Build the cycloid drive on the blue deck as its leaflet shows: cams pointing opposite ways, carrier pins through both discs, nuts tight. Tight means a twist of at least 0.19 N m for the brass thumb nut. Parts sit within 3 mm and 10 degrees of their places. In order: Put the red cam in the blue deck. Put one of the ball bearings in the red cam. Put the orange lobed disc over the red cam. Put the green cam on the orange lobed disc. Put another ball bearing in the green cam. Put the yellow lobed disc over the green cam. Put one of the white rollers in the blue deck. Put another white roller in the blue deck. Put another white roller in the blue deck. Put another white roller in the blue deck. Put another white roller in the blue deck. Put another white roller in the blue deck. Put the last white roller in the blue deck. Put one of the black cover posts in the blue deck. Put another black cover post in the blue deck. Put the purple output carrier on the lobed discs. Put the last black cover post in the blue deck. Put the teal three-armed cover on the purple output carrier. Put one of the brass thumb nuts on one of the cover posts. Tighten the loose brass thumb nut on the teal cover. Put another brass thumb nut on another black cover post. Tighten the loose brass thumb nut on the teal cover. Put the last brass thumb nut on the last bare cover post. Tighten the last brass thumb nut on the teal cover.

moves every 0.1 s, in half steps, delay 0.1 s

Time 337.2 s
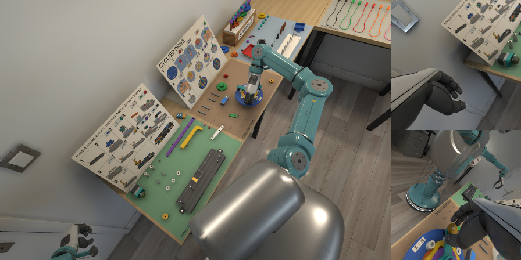C561 R542707405499600500454500411030t515524624i524569625m506570625e589659372 L376693255500600499563499423016t515469625i524437626m507437626e420647169

R500500500500500498500
hold
hold
hold
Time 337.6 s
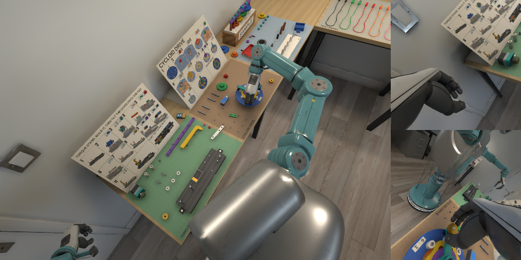C561 R542707405500600500454500411030t515524624i524569625m506570625e589658372 L376693255500600499563499423016t515469625i524437626m507437626e420647169

hold
R502500500t500503500i500497500m500498500
Rt500505500i500495500m500495500
Ri500495500
Rt500504500i500495500m500495500
Rt500504500i500495500m500495500
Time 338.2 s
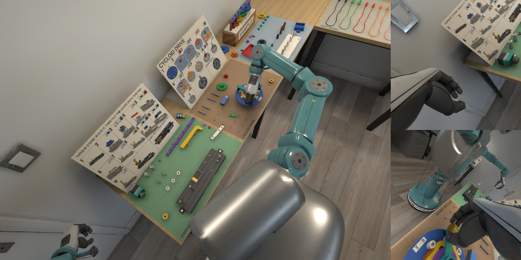C561 R542707405500600500454500411021t515528624i524564625m506565625e589659372 L376693255500600499563499423016t515469625i524437626m507437626e420647169

Rt500499500i500495500m500501500
Rt500505499i500497499m500497499
Rt502518494i499493497m499492496
Rt502524492i498490496m499488495
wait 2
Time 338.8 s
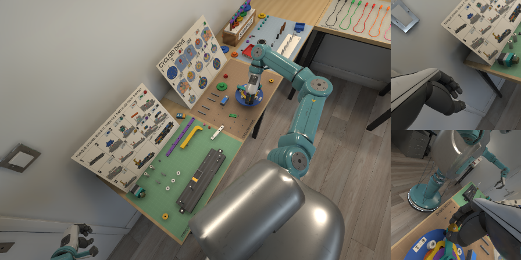C561 R542707405500600500454500411016t515531624i524561625m506564625e589659372 L376693255500600499563499423016t515469625i524437626m507437626e420647169

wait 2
R500498500500508500500
R500498500500516500500
R500500500500528500500
R500500500500534500500
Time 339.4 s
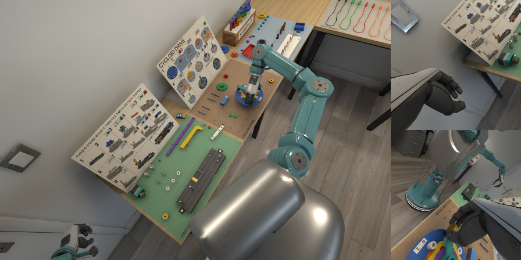C561 R542707405500600500447500415016t515531624i524561625m506564625e591660370 L376693255500600499563499423016t515469625i524437626m507437626e420647169

R500498500500538500500t503524491i498489496m500487495e525522480
R500500500500538500500t503525490
R498500500500538502500t504528489i497487496m500485494
R500498500500540502500t505529488i497486495m499483493
